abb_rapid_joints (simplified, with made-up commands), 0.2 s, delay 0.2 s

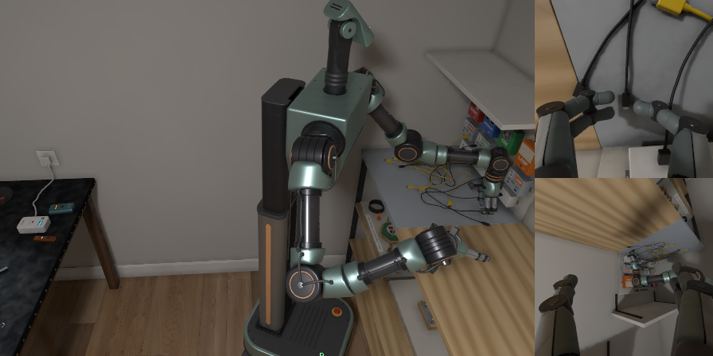R joints 11 41 122 86 -80 -127, 476 -177 286, 30 76 -58, -93 36 0, 126, tips 0 -75 146, 12 74 147, -12 74 147. L joints 35 13 59 10 -92 -79, 604 361 24, 5 2 -100, -32 95 0, 22, tips 0 20 129, 12 -19 131, -12 -19 131. Torso joints 799. Base. Camera 324 -1097 1096, -32 73 -60, 91 40 0
T_ROB_R: MoveAbsJ [10.6,40.7,121.7,85.6,-80.1,-126.8], v10, fine, tool0;
T_ROB_R: g_MoveTo 126.1;
T_ROB_R: Set_thumb [0.0,-74.9,145.6];
T_ROB_R: Set_index [11.5,73.7,146.7];
T_ROB_R: Set_middle [-11.5,73.7,146.7];
T_ROB_L: MoveAbsJ [35.4,13.5,58.9,10.3,-91.5,-78.6], v10, fine, tool0;
T_ROB_L: g_MoveTo 22.4;
T_ROB_L: Set_thumb [0.0,20.5,129.5];
T_ROB_L: Set_index [11.5,-19.1,130.8];
T_ROB_L: Set_middle [-11.5,-18.9,130.8];
Set_torso [799.0];
Set_base [0.0,0.0,0.0];

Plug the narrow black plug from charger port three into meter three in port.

T_ROB_R: Set_index [11.5,73.6,146.8];
T_ROB_R: Set_middle [-11.5,73.6,146.8];
T_ROB_L: MoveAbsJ [35.4,13.1,54.1,9.7,-86.8,-76.7], v100, fine, tool0;
T_ROB_L: g_MoveTo 5.1;
T_ROB_L: Set_thumb [0.0,12.0,125.9];
T_ROB_L: Set_index [11.5,-12.1,127.7];
T_ROB_L: Set_middle [-11.5,-11.9,127.7];
Set_base [0.2,0.1,0.0];
